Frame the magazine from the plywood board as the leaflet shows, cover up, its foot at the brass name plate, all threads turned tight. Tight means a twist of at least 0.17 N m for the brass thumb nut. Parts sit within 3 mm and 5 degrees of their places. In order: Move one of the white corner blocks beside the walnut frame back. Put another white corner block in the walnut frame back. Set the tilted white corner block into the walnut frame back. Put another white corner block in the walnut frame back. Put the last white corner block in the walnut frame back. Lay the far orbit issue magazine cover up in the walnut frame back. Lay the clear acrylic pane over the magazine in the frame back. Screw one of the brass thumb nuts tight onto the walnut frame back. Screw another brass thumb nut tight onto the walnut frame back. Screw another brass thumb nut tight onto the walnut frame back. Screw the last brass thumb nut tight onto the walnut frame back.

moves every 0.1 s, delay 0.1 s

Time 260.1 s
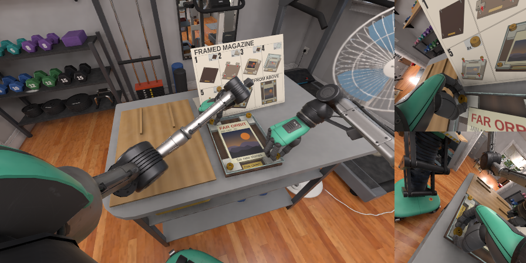C547 R561617328500600500403500477016t515530624i523561625m506562625r490540565l479539559e592567256 L511617374500600500569500428014t515467624i524438625m506439625r490459563l479461557e463587303 E525540

R500500499500545500500t501511497i499494499m499493498r500500497 L499499499500545500500i499508497l500500498
R500500499501551500500t501513496i499494498m499492497r500500497l500500498 L499499499500551500500r500500497l500500498
R500500499501553500500t502514496i499493498m499491497r500500497l500500498 L499499499500553499500
R501500498500553500500t502515495m500491496r500500497l500501498 L499499499500553499500r500499497l500499498
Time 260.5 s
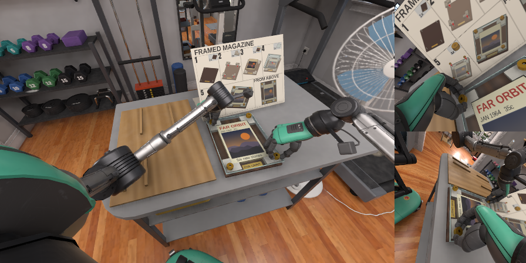C547 R562617328500600500406500534014t515532624i523560625m506561625r490540561l479540556e601573242 L510617374499600500519500402014t516467624i524438625m506439625r490459560l479461554e446589302 E525540

R500500498500552500500r500501497l500501498 L499499499500553499500
R500500498500552500500l500501498 L499499499500553499500
R499500499501553500500 L498499499500552499500r499499499l500499499
R499500499501553500500t502514496i499492497r499501499l500501498 L498498500500552499500
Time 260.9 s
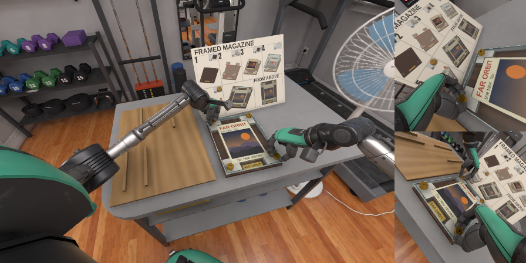C547 R561617328500600499453501588014t515533624i523561625m507562625r490541558l479541553e606576230 L510617374499600500447499415014t516467624i524437625m506439625r491459557l479460552e431585302 E525540

R499500499500553499500 L499499501500552499500
R499500500500553499500 L499499502500552499500
R499500500500553499500m499490496r500501499 L499498502500552499500
R499500500499553499500e466513528 L499499502500553499500
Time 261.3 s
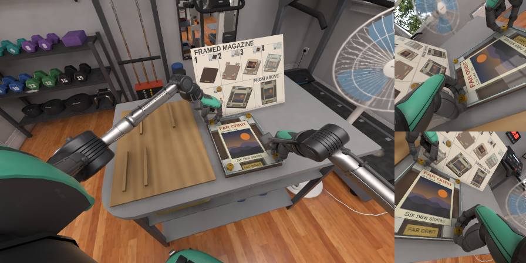C547 R561617328499600500526500597014t515532624i524560625m507562625r490541557l478542551e600583232 L510617374499600500404499472014t516466624i524437625m506439625r490458557l478459552e431579308 E525540

R499500500499551499500 L500499502500551499500
R499500500499543499500 L500499502500543500500
R499499500499533499500 L500498501500533500500
R499499500499519499500 L499498501500519500500t499486495i498510497r500499499l500499499
